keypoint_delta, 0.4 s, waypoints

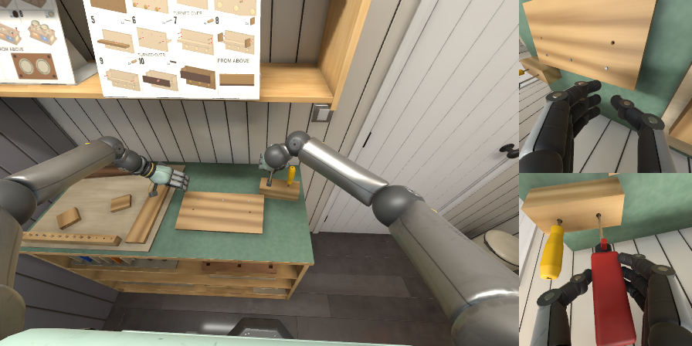R 59 573 581, 3 77 63, -99 -8 14, 35, tips 0 -25 143, 23 26 146, 0 28 147, -23 27 147. L -336 647 522, 52 83 20, -85 49 17, 13, tips 0 17 145, 23 -15 146, 0 -14 146, -23 -14 146. Base. Head 2 47. Camera 1640, 0 73 68, 100 0 0

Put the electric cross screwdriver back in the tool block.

R501509501485497502514499498t500539479i500476492m500474491r500476491 L500500500t500500500i500500500m500500500r500500500 B500500500 E499500
